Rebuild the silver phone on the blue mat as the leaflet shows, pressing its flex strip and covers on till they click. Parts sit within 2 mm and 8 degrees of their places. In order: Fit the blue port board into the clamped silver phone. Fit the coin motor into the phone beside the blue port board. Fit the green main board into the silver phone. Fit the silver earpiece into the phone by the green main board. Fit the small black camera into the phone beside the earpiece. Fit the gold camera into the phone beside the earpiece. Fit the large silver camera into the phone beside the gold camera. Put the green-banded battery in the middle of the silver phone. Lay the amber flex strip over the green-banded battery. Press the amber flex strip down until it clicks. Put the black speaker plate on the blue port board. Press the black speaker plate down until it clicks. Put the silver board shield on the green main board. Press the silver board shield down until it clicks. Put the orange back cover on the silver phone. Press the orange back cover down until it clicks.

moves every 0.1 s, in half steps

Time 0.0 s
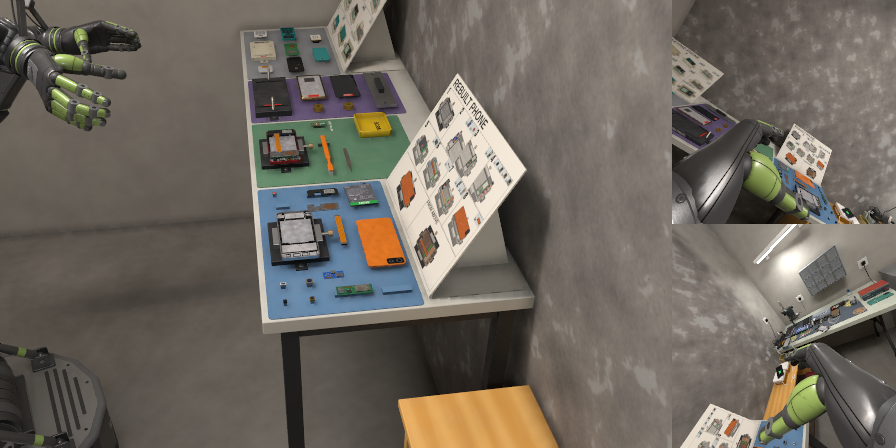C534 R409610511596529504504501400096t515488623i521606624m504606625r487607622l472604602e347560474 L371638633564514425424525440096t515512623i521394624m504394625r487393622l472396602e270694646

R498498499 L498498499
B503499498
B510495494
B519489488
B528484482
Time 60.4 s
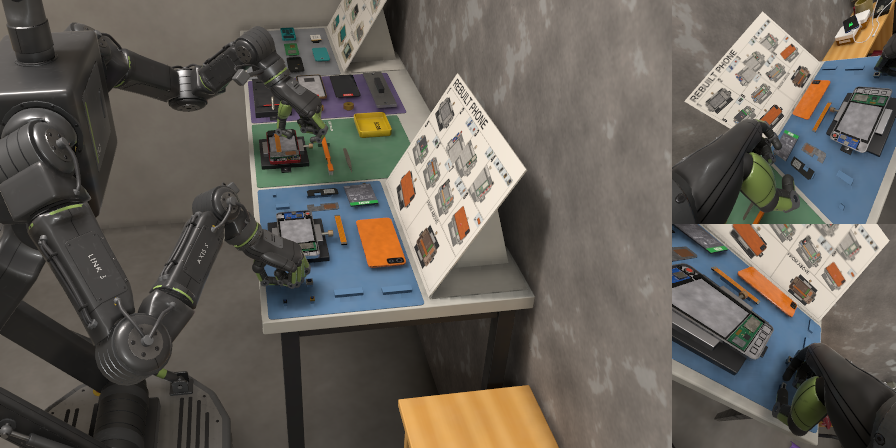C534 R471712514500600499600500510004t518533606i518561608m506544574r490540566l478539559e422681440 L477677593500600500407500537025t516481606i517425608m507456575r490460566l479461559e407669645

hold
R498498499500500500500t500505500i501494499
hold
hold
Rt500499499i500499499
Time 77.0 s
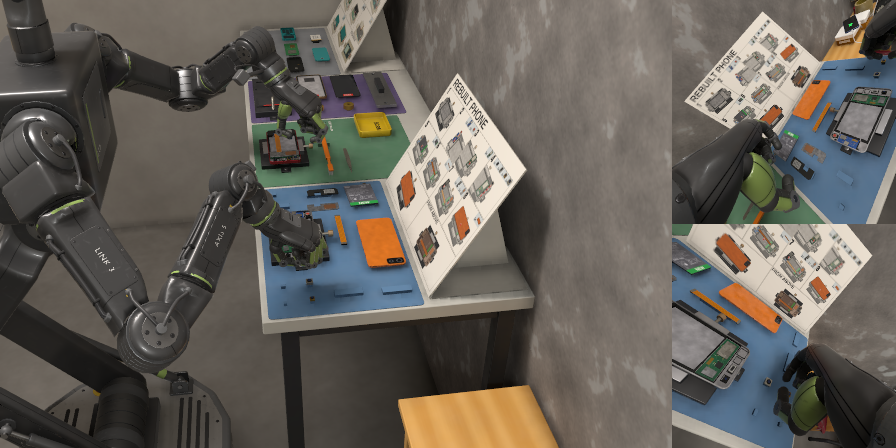C534 R481700511501600499600499509001t517535606i518559608m506544573r490541563l479539559e429676441 L477677593500600500407500537025t516481606i517425608m507456575r490460566l479461559e407669645

R525512426
R518524447r500500502
R511530469
R506520484r500499501
R501506496r500499501
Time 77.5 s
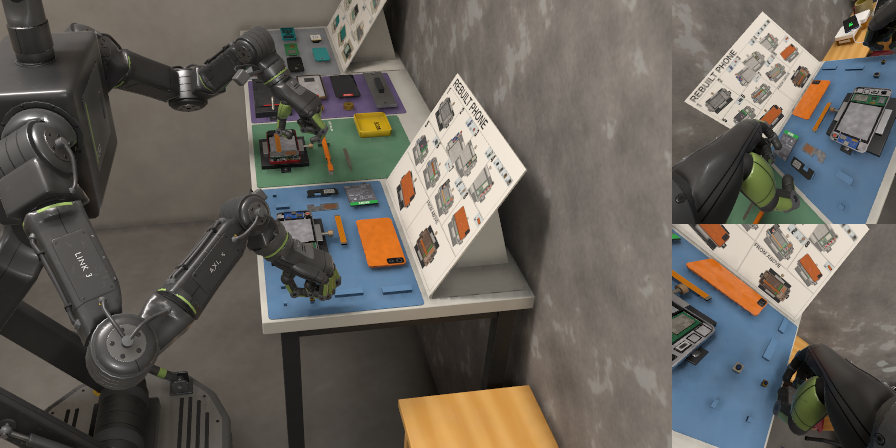C534 R486706498500600500600500509001t517535606i518559608m506543574r490541565l479539560e422673431 L477677593500600500407500537025t516481606i517425608m507456575r490460566l479461559e407669645

R498500499
hold
hold
hold
R498506513
R496512524
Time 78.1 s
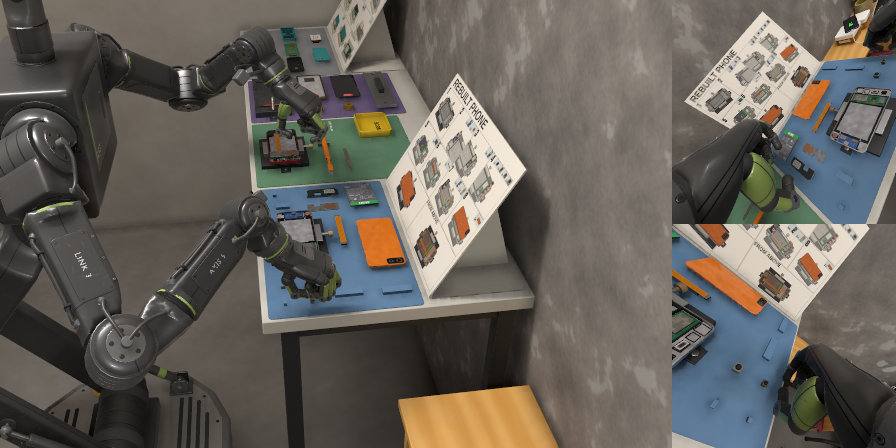C534 R486707499501600500600499509001t517535606i518559608m506543574r490540566l479539560e422673432 L477677593500600500407500537025t516481606i517425608m507456575r490460566l479461559e407669645

R495514526500498500500
R496514521
R498514513
R498512506
R497508501
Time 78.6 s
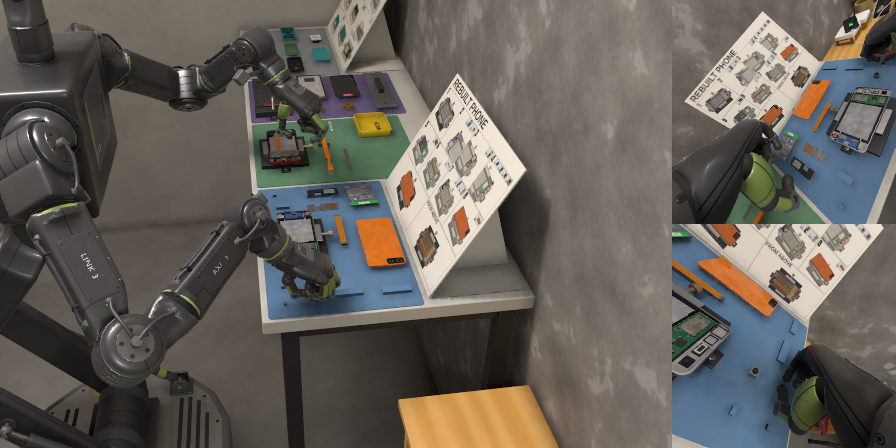C534 R485711504501600500599499510001t517535606i518559608m506543574r490540566l479539560e422677435 L477677593500600500407500537025t516481606i517425608m507456575r490460566l479461559e407669645

hold
R498500499
Rt500504500i501495500
hold
Ri501495500
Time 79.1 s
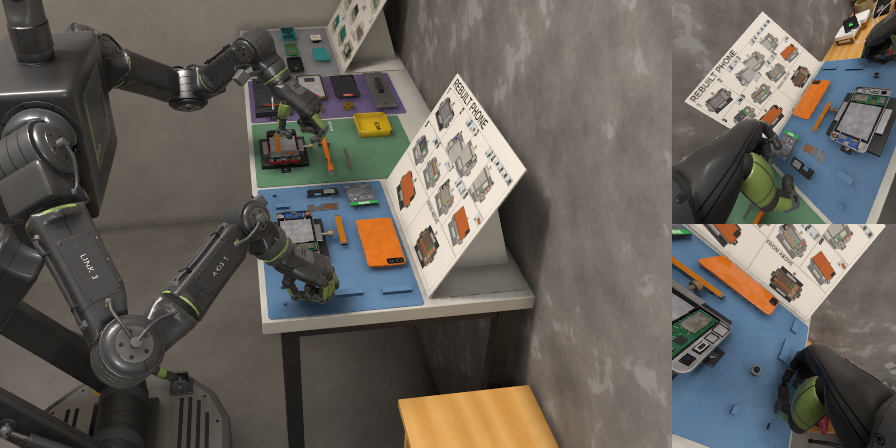C534 R485712504501600500600499510000t517537606i519557608m506543574r490540566l479539560e422677435 L477677593500600500407500537025t516481606i517425608m507456575r490460566l479461559e407669645

Rt500499500i500499499
Rt500501498i500497497m500500498r500500498l500501499
Rt501502498i501496497m500500497r500500497l501500497
Rt501504498m500500497
Rm500500497r500500497l501501497
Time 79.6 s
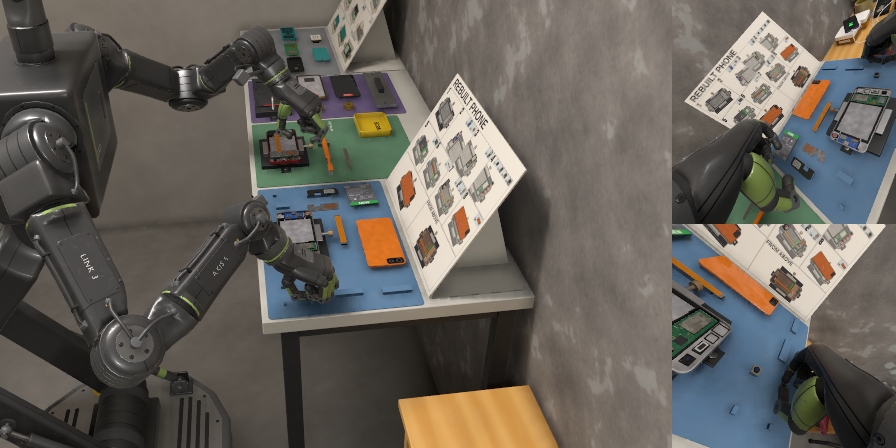C534 R485712504501600500600499510000t518536606i519556607m506543572r490540564l479539557e422677435 L477677593500600500407500537025t516481606i517425608m507456575r490460566l479461559e407669645

Ri500497499m500500497r500500497l501500497
Rm500500497
Rm500500497r500500497l500500498
hold
R498494499m500500497r500501498l500501498
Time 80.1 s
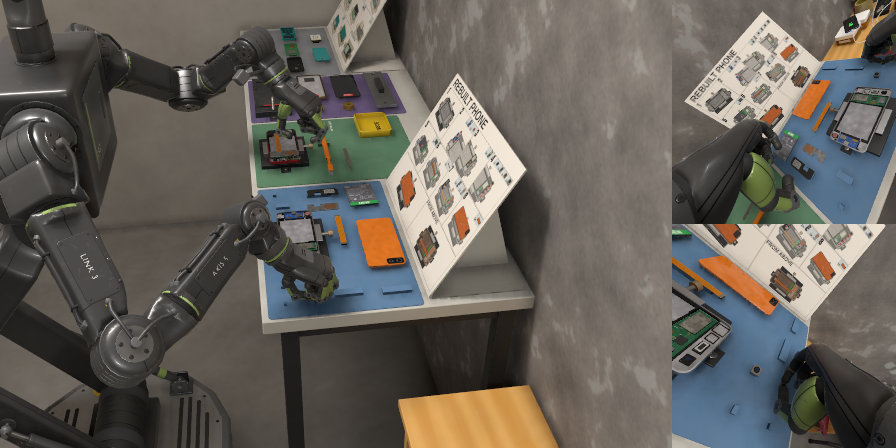C534 R485712504501600500600499510000t517536606i519556608m506544567r490540560l479540554e422677435 L477677593500600500407500537025t516481606i517425608m507456575r490460566l479461559e407669645

R497486501
R498470506
R496456517m500501499r500501499l500501499e524490511
R492448538e536496529
R490450558502502501500e545506552
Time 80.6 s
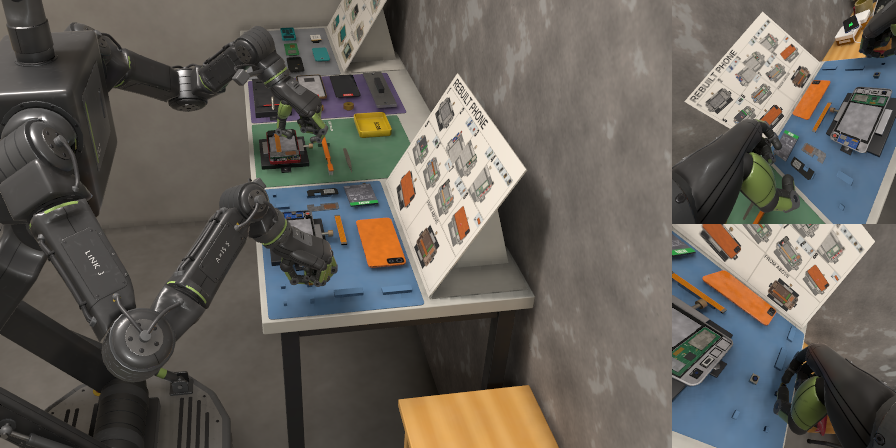C534 R484703508501600500600499510000t518536606i519556608m506544565r490541558l478541552e427676438 L477677593500600500407500537025t516481606i517425608m507456575r490460566l479461559e407669645

R488468576r500501499
R487488588
R486502587
R487510578
R490524551
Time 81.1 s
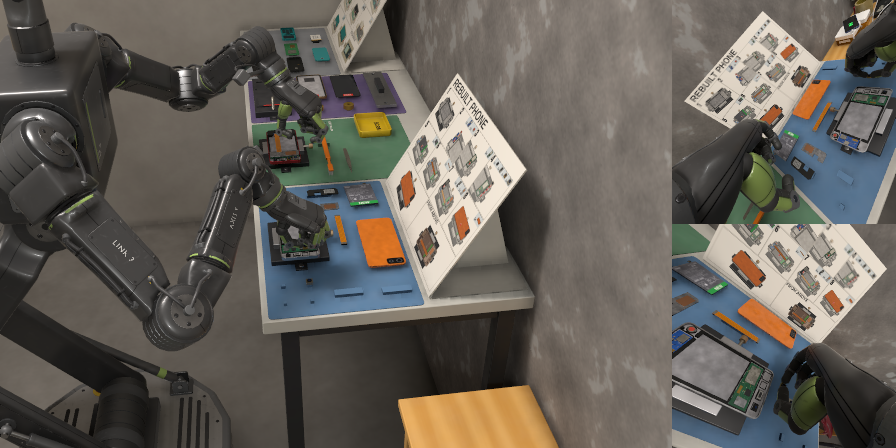C534 R481701530500600500600500509000t518536606i519556608m506544565r490542557l478541552e436681459 L477677593500600500407500537025t516481606i517425608m507456575r490460566l479461559e407669645

R496532521
R498524503500502500500
R498510499
hold
hold
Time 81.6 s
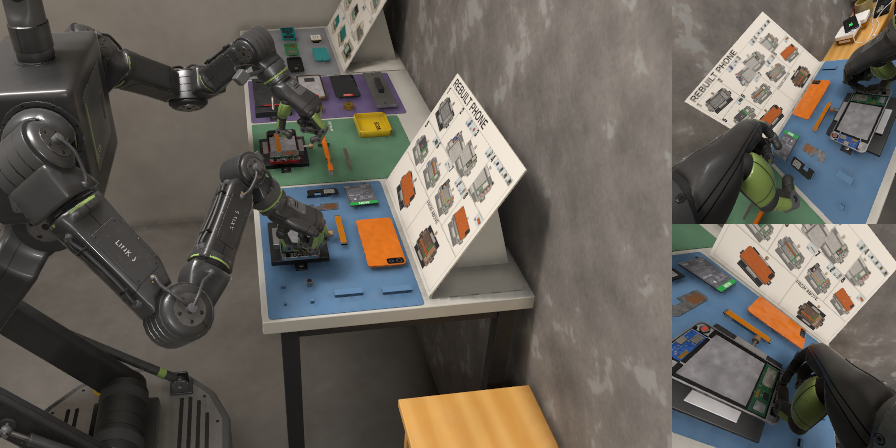C534 R481706533500600500600500508000t518536606i519556608m506544565r490542557l478541552e434683461 L477677593500600500407500537025t516481606i517425608m507456575r490460566l479461559e407669645

hold
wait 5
R498502499
R498506499
R498506499
R498504499t500503498i500498499
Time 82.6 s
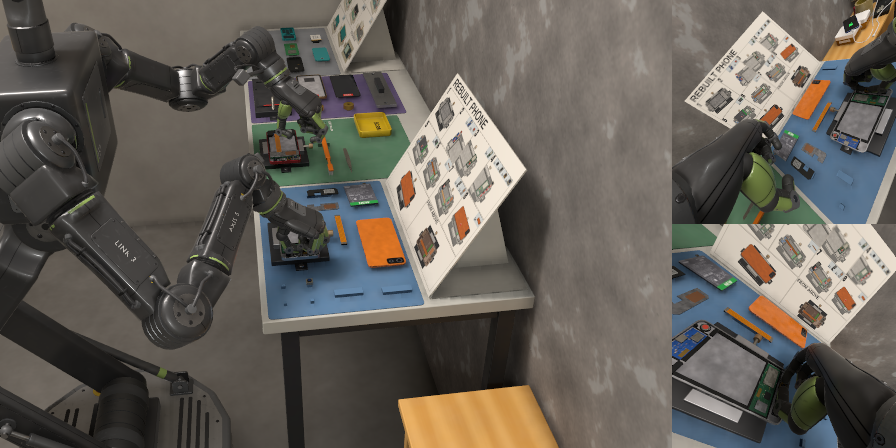C534 R481707533500600500600500508000t518536606i519556608m506544565r490542557l478541552e434683461 L477677593500600500407500537025t516481606i517425608m507456575r490460566l479461559e407669645

Rt500501500i500499500
R498498499t500499500i500501500
R499492497t500498500i500502500
R499486497t500501500i500499500m500499510r500498509l501498508
Rt500504498i500496498m500499508r500498507l501498506
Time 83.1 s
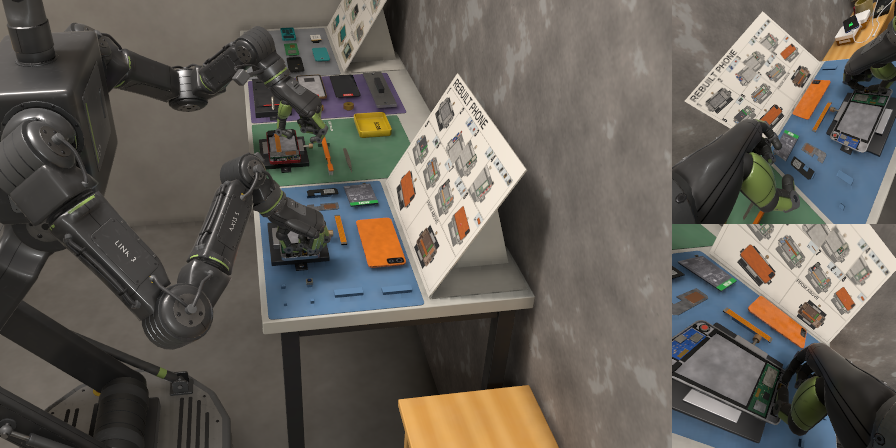C534 R481706533500600500600500508000t517535606i519557608m506544566r490541559l479541553e434683461 L477677593500600500407500537025t516481606i517425608m507456575r490460566l479461559e407669645

R498494499i501495498m500500503r500500503l500499503
Rt500504501i501495500m500500503r500500503l500500502
Rl500500502
Rt500502501i500498501
Rt500504500
